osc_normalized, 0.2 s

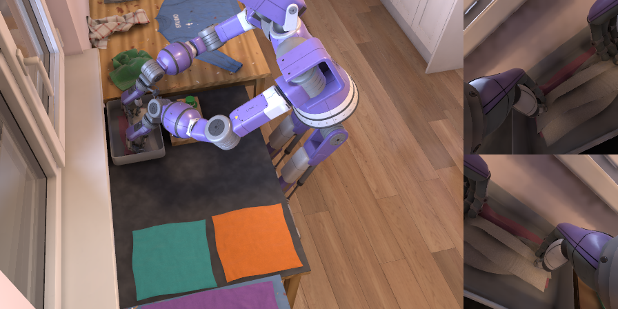R 614 -195 10, 0 0 -100, 100 -1 0, 5, tips 15 36 125, 21 57 125, 4 56 125, -13 57 122. L 612 -24 9, 1 0 -100, -100 1 -1, 5, tips 15 -37 124, 21 -56 125, 4 -56 125, -13 -57 122. Base. Camera 519 1186 1392, -14 -61 -78, -97 23 -1

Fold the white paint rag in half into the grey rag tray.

[0.025, 0.000, -0.001, 0.000, 0.000, 0.000, 0.89, -0.001, 0.005, -0.006, 0.000, 0.000, 0.000, 0.001, 0.006, -0.001, 0.000, 0.000, 0.000, 0.026, 0.000, 0.003, 0.000, 0.000, 0.000, 0.89, 0.000, 0.000, 0.000, 0.000, 0.000, 0.000, 0.000, 0.000, 0.000, 0.000, 0.000, 0.000, 0.000, 0.000, 0.000]
